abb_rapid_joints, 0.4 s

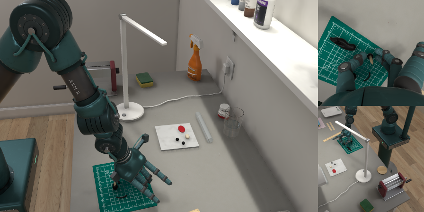R joints 15 34 133 -14 -5 35, 509 -46 29, 36 16 -92, 64 -76 12, 21, tips 0 -21 144, 35 103 129, 12 18 147, -12 18 147, -35 103 129. Camera 417 -812 852, 16 81 -56, 98 -18 2
MoveAbsJ [15.0,33.7,132.8,-14.4,-5.0,34.8], vmax, fine, tool0;
g_MoveTo 21.1;
Set_thumb [0.0,-20.8,144.4];
Set_index [34.5,102.9,128.9];
Set_middle [11.5,18.4,146.8];
Set_ring [-11.5,18.4,146.8];
Set_little [-34.5,102.9,128.9];

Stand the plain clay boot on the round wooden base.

MoveAbsJ [15.1,34.3,133.1,-14.4,-5.7,34.6], vmax, fine, tool0;
g_MoveTo 21.5;
Set_thumb [0.0,-20.9,144.6];
Set_index [34.5,103.1,129.3];
Set_middle [11.5,18.8,146.9];
Set_ring [-11.5,18.8,146.9];
Set_little [-34.5,103.1,129.3];
